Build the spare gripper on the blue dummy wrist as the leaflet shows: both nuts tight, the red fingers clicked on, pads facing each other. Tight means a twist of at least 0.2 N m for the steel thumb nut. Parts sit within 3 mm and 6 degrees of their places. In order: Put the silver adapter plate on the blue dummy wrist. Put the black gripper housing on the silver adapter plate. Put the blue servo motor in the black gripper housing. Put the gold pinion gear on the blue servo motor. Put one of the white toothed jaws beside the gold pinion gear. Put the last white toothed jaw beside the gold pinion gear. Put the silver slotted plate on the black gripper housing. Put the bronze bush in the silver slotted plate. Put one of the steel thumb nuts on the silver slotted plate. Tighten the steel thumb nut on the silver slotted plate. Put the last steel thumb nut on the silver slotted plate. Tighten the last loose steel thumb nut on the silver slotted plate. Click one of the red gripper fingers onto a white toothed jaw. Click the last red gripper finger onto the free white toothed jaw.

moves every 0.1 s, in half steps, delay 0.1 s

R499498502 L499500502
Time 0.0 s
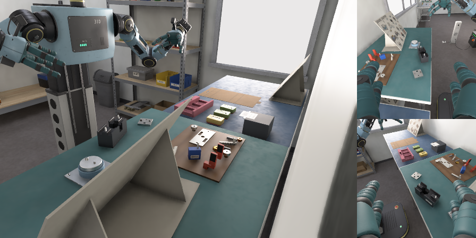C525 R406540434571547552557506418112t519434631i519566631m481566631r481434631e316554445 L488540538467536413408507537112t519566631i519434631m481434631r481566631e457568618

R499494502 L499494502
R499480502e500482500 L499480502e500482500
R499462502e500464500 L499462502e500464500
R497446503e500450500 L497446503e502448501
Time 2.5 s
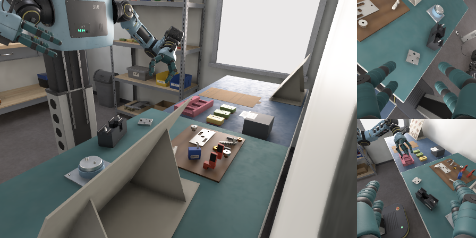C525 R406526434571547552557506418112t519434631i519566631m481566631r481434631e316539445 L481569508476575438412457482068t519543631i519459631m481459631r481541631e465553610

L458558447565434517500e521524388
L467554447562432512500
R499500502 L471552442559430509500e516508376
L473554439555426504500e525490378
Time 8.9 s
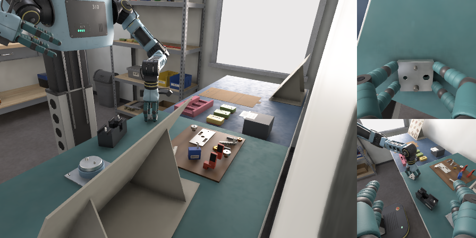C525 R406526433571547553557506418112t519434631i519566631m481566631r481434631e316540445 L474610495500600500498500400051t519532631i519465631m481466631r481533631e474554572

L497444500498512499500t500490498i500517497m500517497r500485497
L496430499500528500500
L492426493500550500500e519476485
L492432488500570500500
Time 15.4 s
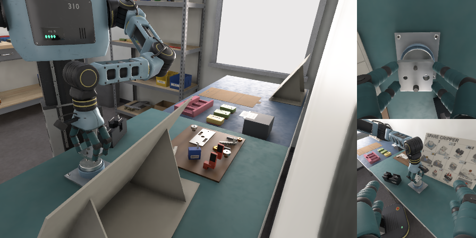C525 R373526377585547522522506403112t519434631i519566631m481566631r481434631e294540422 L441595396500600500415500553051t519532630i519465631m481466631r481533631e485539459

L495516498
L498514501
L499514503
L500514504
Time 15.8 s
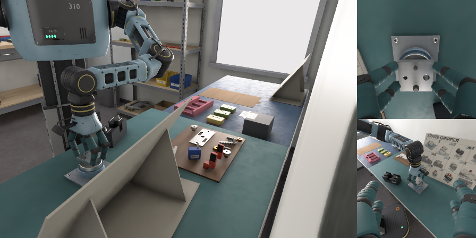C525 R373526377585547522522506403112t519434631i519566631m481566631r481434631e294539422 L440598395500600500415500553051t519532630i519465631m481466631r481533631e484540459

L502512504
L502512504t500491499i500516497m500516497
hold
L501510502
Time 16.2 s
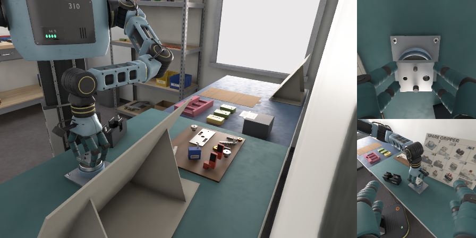C525 R373526377585547522522506403112t519434631i519566631m481566631r481434631e294539422 L440599396500600499415501553051t519532630i519465631m481466631r481533631e484540459

hold
hold
L501500502i500517498m500517497
L501494502502502499500i500517497r500484497
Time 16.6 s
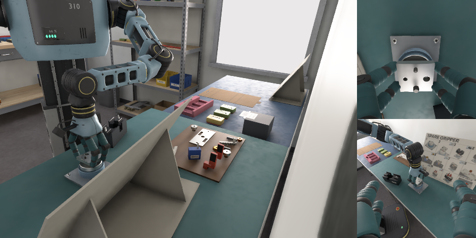C525 R373526377585547522522506403112t519434631i519566631m481566631r481434631e294539422 L440599396500600499415501553051t519532630i519465631m481466631r481533631e483541459

L500490500509502496500
L498486501514500493500
L498488501513500494500
L499492503
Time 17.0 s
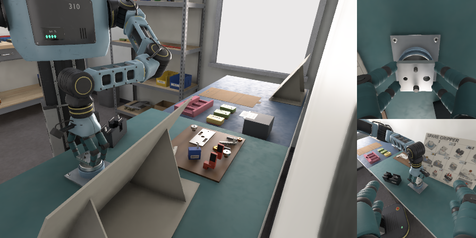C525 R373526377585547522522506403112t519434631i519566631m481566631r481434631e294540422 L440598395503600505415500553051t519532631i519465631m481466631r481533631e482539457

hold
hold
hold
hold
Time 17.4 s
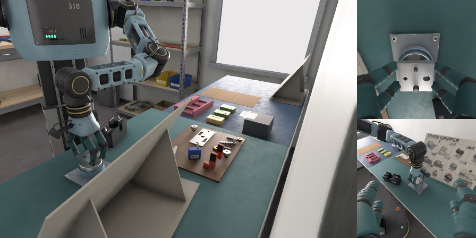C525 R373526377585547522522506403112t519434631i519566631m481566631r481434631e294540422 L440597395504600506415500553051t519532631i519465631m481466631r481533631e481539455

hold
hold
L500498500
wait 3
L498500501502500499500
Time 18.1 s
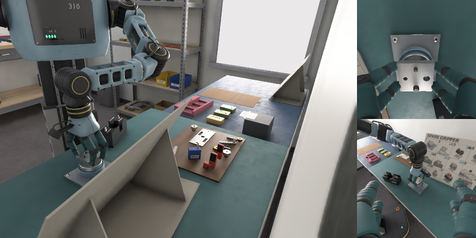C525 R373526377585547522522506403112t519434631i519566631m481566631r481434631e294540422 L440597395504600506415500553051t519532631i519465631m481466631r481533631e480539455

L498502501504500498500
L498504501
L501506502
L501508502
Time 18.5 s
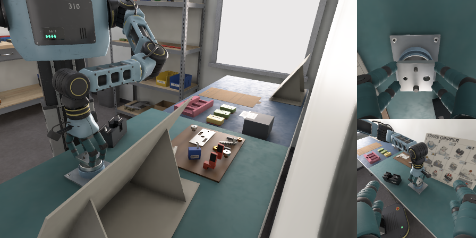C525 R373526377585547522522506403112t519434631i519566631m481566631r481434631e294540422 L440598395504600508415500553051t519532631i519465631m481466631r481533631e479538454

L501510502
L499510503
L500508504
L501508502
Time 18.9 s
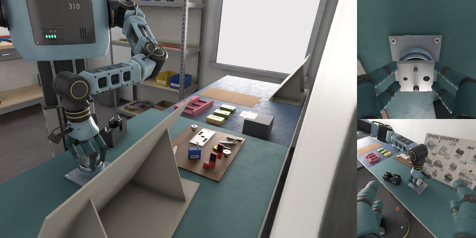C525 R373526377585547522522506403112t519434631i519566631m481566631r481434631e294540422 L440600395505600508415500553051t519532631i519465631m481466631r481533631e479539454

L501506502
hold
hold
hold
Lt500495499i500508499m500508499r500492499
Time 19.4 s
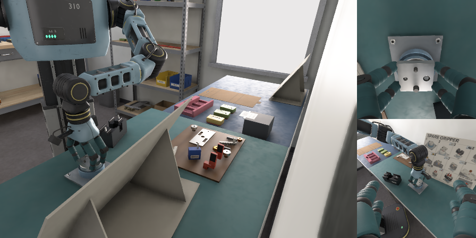C525 R373526377585547522522506403112t519434631i519566631m481566631r481434631e294540422 L440601395505600508415500553052t519533631i519464631m481465631r481534631e478539454

Lt500499500i500499500m500499500r500499500
Lt500502500i500498500m500498500r500502500
Lt500504500i500496500m500496500r500504500
Lt500508500i500493500m500493500r500507500
Lt500508500r500507500
L500500504t500505500i500498500m500497500r500504500
hold
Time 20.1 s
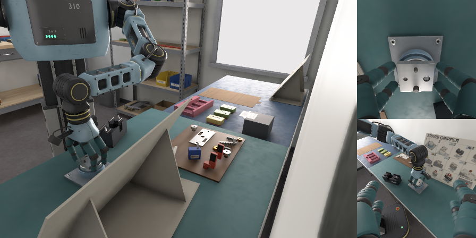C525 R373526377585547522522506403112t519434631i519566631m481566631r481434631e294539422 L440601394505600508415500553065t519540631i519459631m481459631r481539631e478539454

hold
hold
L501484502t500505500i500495500m500495500r500505500
L500466504
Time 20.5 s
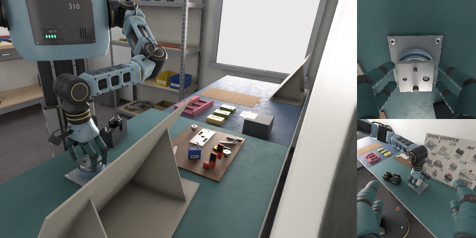C525 R373526377585547522522506403112t519434631i519566631m481566631r481434631e294540422 L440601395505600508415500553067t519542631i519459631m481459631r481541631e478539455

L501448515491498500500r500505500e525496514
L503438532481494503500i500498500
L505440564473488504500
L508448594471484505500
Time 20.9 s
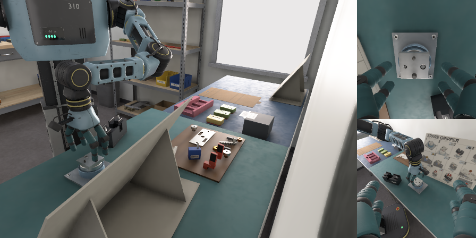C525 R373526377585547522522506403112t519434631i519566631m481566631r481434631e294540422 L440592397504600501414503551076t519546631i519454631m481454631r481546631e483539457

L509460623479478506500
L509470636487476506500
L508480639496474506500
L509488636503474505500e538514591
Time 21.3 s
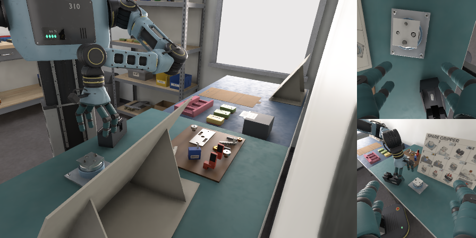C525 R373526377585547522522506403112t519434631i519566631m481566631r481434631e294540422 L441585417501599488408506540076t519546631i519454631m481454631r481546631e496541472

L509494627506476504500
L508498616510478502500
L507502599514482502500
L504506585516484501500
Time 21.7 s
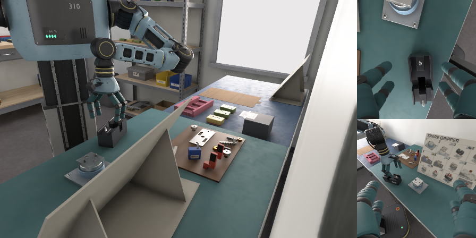C525 R373526377585547522522506403112t519434631i519566631m481566631r481434631e294539422 L443584438500600490404503527076t519546631i519454631m481454631r481546631e502542487

L503510565516488501500
L502514550515492499500
L502510530511494499500
hold
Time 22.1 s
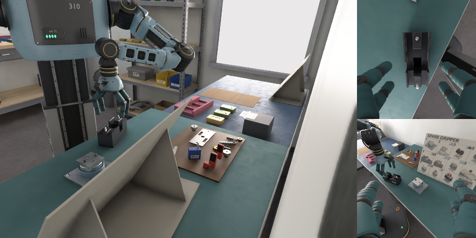C525 R373526377585547522522506403112t519434631i519566631m481566631r481434631e294539422 L444586449500600499402501520076t519546631i519454631m481454631r481546631e504543494

hold
hold
hold
L501518502
L501536502499500503500
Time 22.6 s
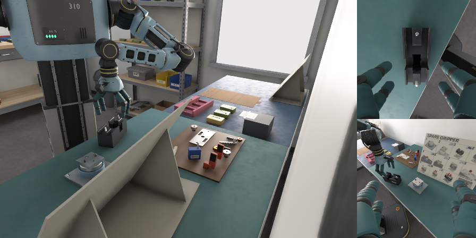C525 R373526377585547522522506403112t519434631i519566631m481566631r481434631e294539422 L444586450501600500402501519076t519546631i519454631m481454631r481546631e504543494

L499548503
L499548503
L499546503
L501544502
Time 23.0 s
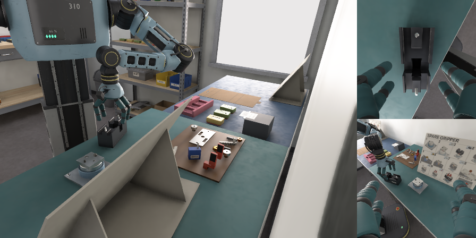C525 R373526377585547522522506403112t519434631i519566631m481566631r481434631e294539422 L443593450500600500402500519076t519546631i519454631m481454631r481546631e503544497

L501538502
L499532503
hold
L499508503
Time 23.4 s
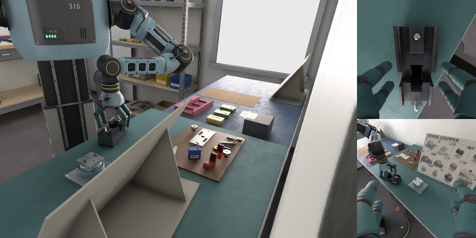C525 R373526377585547522522506403112t519434631i519566631m481566631r481434631e294539422 L444600449500600500402500519076t519546631i519454631m481454631r481546631e503546498

hold
hold
L502500504
hold
Lt500487500i500512500m500512500r500488500
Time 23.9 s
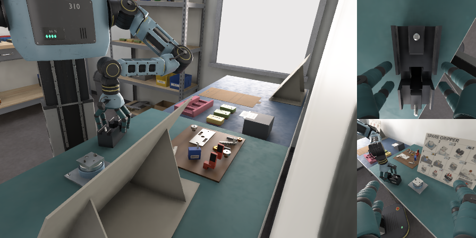C525 R373526377585547522522506403112t519434631i519566631m481566631r481434631e294539422 L443601450500600500402500519076t519546631i519454631m481454631r481546631e502546498

hold
Lt500488500i500512500m500512500r500488500
Lt500497500i500505500m500505500r500495500
Lt500489498i500517497m500517497r500483497
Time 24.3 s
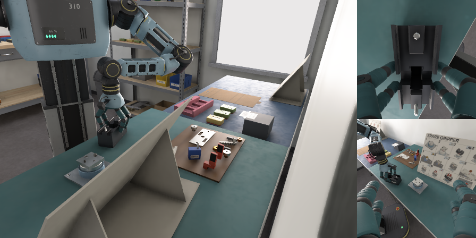C525 R373526377585547522522506403112t519434631i519566631m481566631r481434631e294539422 L443601450500600500402500519053t519534631i519465631m481465631r481535631e503546499

Lt500479495i500532491m500532491r500469491
Lt500473492i500540485m500540485r500460485
Lt500475493i500536487m500536487r500464487
Lt500478494i500533489m500533489r500467489
Lt500480495i500530491m500530491r500470491
Lt500482496i500528492m500528492r500472492
Li500527493m500526493r500474493
Lt500483496i500526493r500475493
Lm500525493
L501496502t500484497i500525494r500476494
L501482502
L499464498
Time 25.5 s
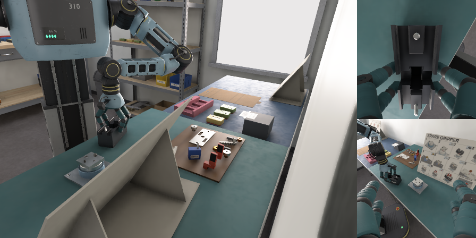C525 R373526377585547522522506403112t519434631i519566631m481566631r481434631e294539422 L444601450500600500402500519050t519533630i519467631m481467631r481533631e502546498

L498440487498504501500
L497422470496508500500
L495420440493514499500
L492426412491520500500
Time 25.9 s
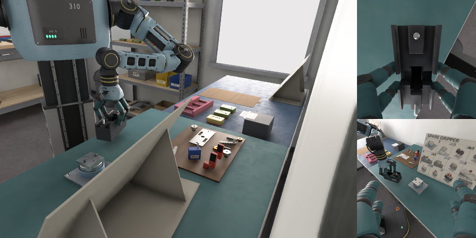C525 R373526377585547522522506403112t519434631i519566631m481566631r481434631e294539422 L443591446500600499402500522050t519533630i519467631m481467631r481533631e503544495

L492440388491524500500
L492454379494526501500e470486408
L491468377497528499500
L491480382499526498500
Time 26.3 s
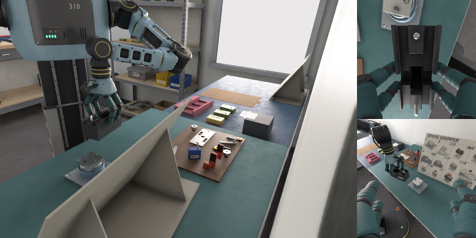C525 R373526377585547522522506403112t519434631i519566631m481566631r481434631e294539422 L442582427499600496406501535050t519533630i519467631m481467631r481533631e500541480

L492490394502524499500
L493496410502520499500
L496504428504516500500
L498508450504512500500
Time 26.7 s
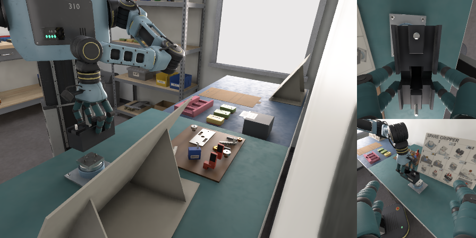C525 R373526377585547522522506403112t519434631i519566631m481566631r481434631e294540422 L440580408499600498412500548050t519533630i519467631m481467631r481533631e493538466

L499508471
hold
hold
hold
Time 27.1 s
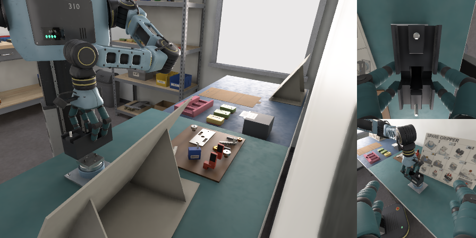C525 R373526377585547522522506403112t519434631i519566631m481566631r481434631e294540422 L440582403499600501414499552050t519533630i519467631m481467631r481533631e489537461

hold
hold
L505502484497500499500
L510508466
L512514465
